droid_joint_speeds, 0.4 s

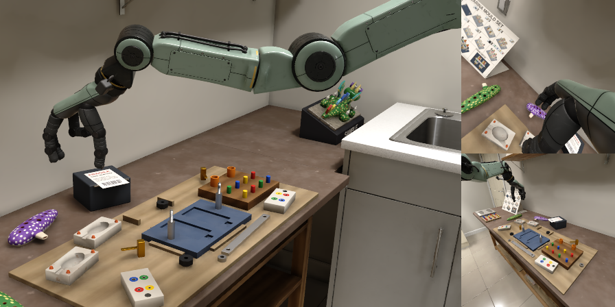R joints -53 55 44 -15 -65 25, 591 636 1058, 0 0 -100, 86 51 0, 80, tips 20 7 149, 31 106 150, 8 106 150, -13 48 80. Torso joints 763. Base. Camera -459 1140 1477, 71 -62 -33, -64 -76 5

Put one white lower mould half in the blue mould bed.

[0.00, -0.01, -0.02, 0.00, 0.03, 0.01, 0.30, 0.000, 0.000, 0.000, 0.000, 0.000, 0.000, 0.000, 0.000, 0.000, 0.000, 0.000, 0.000, -0.091, 0.000, 0.000, 0.000]
